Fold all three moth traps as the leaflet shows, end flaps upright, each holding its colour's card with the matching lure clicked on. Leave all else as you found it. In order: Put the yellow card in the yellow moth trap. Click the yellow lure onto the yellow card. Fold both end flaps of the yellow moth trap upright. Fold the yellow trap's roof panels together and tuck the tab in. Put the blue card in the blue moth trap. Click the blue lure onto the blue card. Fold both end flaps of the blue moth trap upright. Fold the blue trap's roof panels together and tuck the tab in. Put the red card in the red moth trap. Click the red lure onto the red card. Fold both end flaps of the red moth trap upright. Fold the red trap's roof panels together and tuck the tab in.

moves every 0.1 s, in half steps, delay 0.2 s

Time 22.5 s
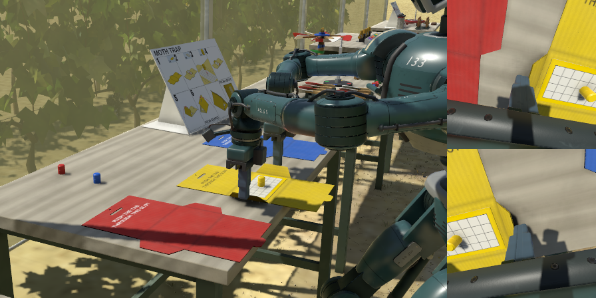C517 R542620595500600501538499593000e561566668 L519621540500600500538500593000e556559476

R492498482 L507498519
R490504480 L509504523
R492506482 L508506521
R493506484 L508506518
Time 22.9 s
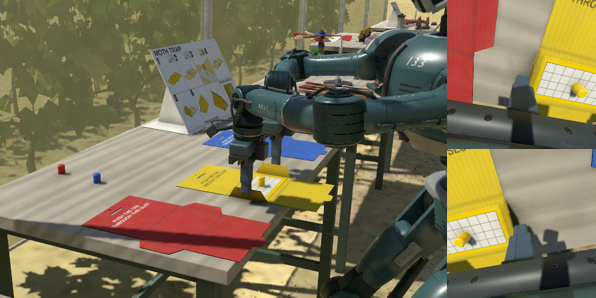C517 R541619591500600500538500593000e558566664 L520620544500600500538500593000e555559479

R494508485 L506508515
R495512487 L505512513
R496520489 L504520511
R498524492 L503524510
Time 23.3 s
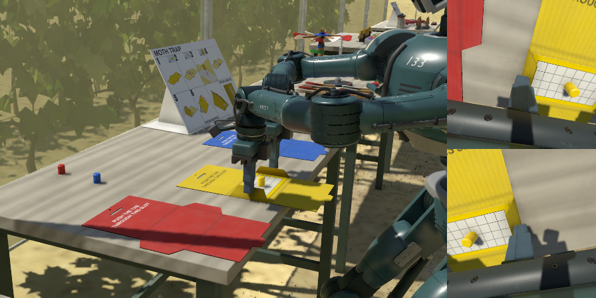C517 R539620588500600500538500592000e556567661 L522622548500600500538500593000e555560481

R498518497
R500508500 L501510502
R503506505 L502510508
R505506513 L505508513
